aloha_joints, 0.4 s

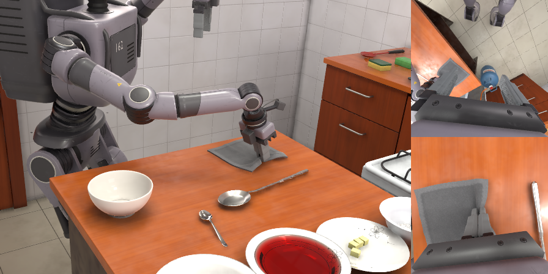R joints 72 20 -55 48 -110 79 -34, 647 -190 19, 23 30 -93, 81 -59 1, 5. L joints 137 2 -105 67 -43 98 -118, 403 0 323, 0 0 -100, 0 100 0, 94. Torso joints 353. Camera 747 -1525 650, -19 90 -40, 97 22 5
[2.384, 0.039, -1.836, 1.172, -0.744, 1.712, -2.059, 1.00, 1.249, 0.343, -0.961, 0.831, -1.927, 1.381, -0.596, 0.05, 0.353]

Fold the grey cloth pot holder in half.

[2.386, 0.039, -1.835, 1.173, -0.743, 1.712, -2.058, 1.00, 1.252, 0.384, -0.975, 0.967, -1.952, 1.411, -0.508, 0.04, 0.352]
